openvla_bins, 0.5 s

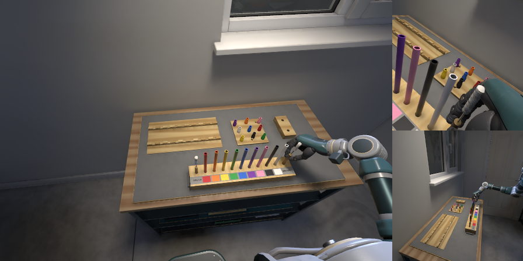R 362 98 677, -30 61 73, -42 -77 47, 4, tips 15 37 124, 24 54 125, 6 57 125, -10 42 58, -22 41 52. Base. Head -10 52. Camera 716, 0 -61 -79

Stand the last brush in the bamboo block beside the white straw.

128 140 144 128 128 128 0 128 128 128 128 128 128 128 128 128 128 128 128 128 128 128 128 128 128 128 128
